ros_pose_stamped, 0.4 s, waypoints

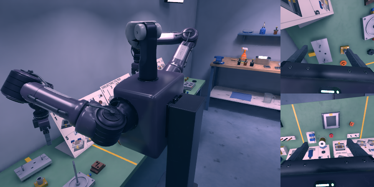R 334 -389 379, 0 0 -100, 0 100 0, 110. L 575 158 189, 0 0 -100, -90 44 0, 110. Base. Camera -261 575 766, 48 -78 -39, -86 -52 -2
right_pose: {position: {x: 0.3338, y: -0.3891, z: 0.3789}, orientation: {x: 0.000, y: -1.000, z: -0.001, w: 0.001}}
right_gripper: {position: 0.1100}
left_pose: {position: {x: 0.5749, y: 0.1578, z: 0.1887}, orientation: {x: 0.530, y: -0.848, z: -0.002, w: 0.000}}
left_gripper: {position: 0.1100}
base: {forward: 0.0000, left: 0.0000, turn_left: 0.000}

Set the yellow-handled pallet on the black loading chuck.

right_pose: {position: {x: 0.3337, y: -0.3891, z: 0.3789}, orientation: {x: 0.000, y: -1.000, z: -0.001, w: 0.001}}
left_pose: {position: {x: 0.6313, y: 0.2162, z: 0.0746}, orientation: {x: 0.660, y: -0.751, z: 0.002, w: -0.001}}
base: {forward: -0.0001, left: 0.0001, turn_left: 0.001}
